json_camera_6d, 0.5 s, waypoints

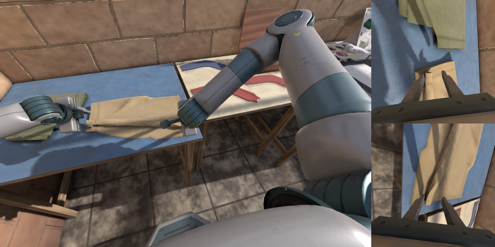R -13 -8 682, -13 8 99, -18 -98 6, 56. L -455 -19 687, -13 7 99, -18 -98 5, 56. Base. Head -19 50. Camera 567, 0 -63 -77
{"right": {"position": [-0.013, -0.008, 0.682], "rotation": [-0.976, 0.168, -0.140, -0.178, -0.983, 0.055], "gripper": 0.056}, "left": {"position": [-0.455, -0.019, 0.687], "rotation": [-0.975, 0.171, -0.139, -0.180, -0.982, 0.051], "gripper": 0.056}, "base": [0.000, 0.000, 0.000], "head": [-0.330, 0.881]}

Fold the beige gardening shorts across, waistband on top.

{"right": {"position": [-0.005, 0.013, 0.653], "rotation": [-0.975, 0.172, -0.137, -0.207, -0.928, 0.310], "gripper": 0.056}, "left": {"position": [-0.447, 0.000, 0.657], "rotation": [-0.975, 0.168, -0.143, -0.205, -0.930, 0.306], "gripper": 0.056}, "base": [0.000, 0.000, 0.000], "head": [-0.330, 0.881]}
